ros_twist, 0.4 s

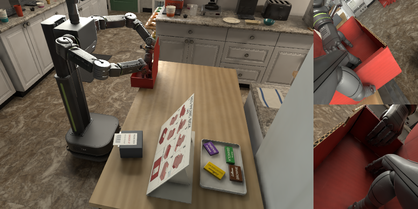R 532 -10 893, 1 1 -100, 13 99 1, 79, tips 14 -5 104, 18 86 105, 3 88 105, -11 86 102, -23 84 88. L 500 135 910, -8 -2 -100, -3 100 -1, 20, tips 13 -24 104, 17 -56 105, 3 -57 105, -10 -57 102, -23 -54 91. Base. Camera 847 -1320 1757, -13 76 -63, 98 19 3

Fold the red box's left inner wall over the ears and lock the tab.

right_twist: {linear: {x: 0.000, y: 0.002, z: 0.000}, angular: {x: 0.00, y: 0.00, z: 0.00}}
right_gripper: {position: 0.074}
right_thumb: {thumb_x: 0.000, thumb_y: 0.000, thumb_z: 0.000}
right_index: {index_x: 0.000, index_y: 0.000, index_z: 0.000}
right_middle: {middle_x: 0.000, middle_y: -0.002, middle_z: 0.001}
right_ring: {ring_x: 0.000, ring_y: 0.000, ring_z: 0.000}
right_little: {little_x: 0.000, little_y: 0.000, little_z: 0.000}
left_twist: {linear: {x: -0.003, y: 0.005, z: 0.003}, angular: {x: -0.07, y: 0.05, z: -0.06}}
left_gripper: {position: 0.000}
left_thumb: {thumb_x: 0.000, thumb_y: 0.000, thumb_z: 0.000}
left_index: {index_x: 0.001, index_y: 0.004, index_z: -0.001}
left_middle: {middle_x: 0.000, middle_y: 0.000, middle_z: 0.000}
left_ring: {ring_x: 0.000, ring_y: 0.006, ring_z: -0.001}
left_little: {little_x: -0.001, little_y: 0.003, little_z: 0.001}
cmd_vel: {linear: {x: 0.000, y: 0.000}, angular: {z: 0.000}}
